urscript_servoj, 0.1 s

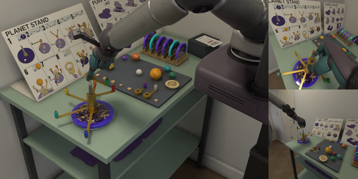R joints -91 63 -57 109 26 15 90, 479 289 190, 28 27 -92, 70 -71 0, 14, tips 17 27 124, 15 66 125, 6 46 62, -10 43 56, -22 42 51. Torso joints 864. Base. Camera -308 833 764, 60 -57 -56, -69 -72 0
servoj([-1.5947, 1.1011, -0.9925, 1.8966, 0.4476, 0.2635, 1.5727])
rq_move(217)
set_thumb([0.017, 0.027, 0.124])
set_index([0.015, 0.066, 0.125])
set_middle([0.006, 0.046, 0.062])
set_ring([-0.010, 0.043, 0.056])
set_little([-0.022, 0.042, 0.051])
set_torso([0.864])
set_base([0.000, 0.000, 0.0000])

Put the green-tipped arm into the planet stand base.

servoj([-1.5414, 1.1014, -0.9193, 1.9110, 0.4396, 0.1556, 1.5264])
rq_move(255)
set_thumb([0.017, 0.042, 0.120])
set_index([0.017, 0.052, 0.121])
set_middle([0.006, 0.045, 0.062])
set_ring([-0.011, 0.043, 0.056])
set_little([-0.021, 0.041, 0.051])
set_base([0.000, 0.000, -0.0001])
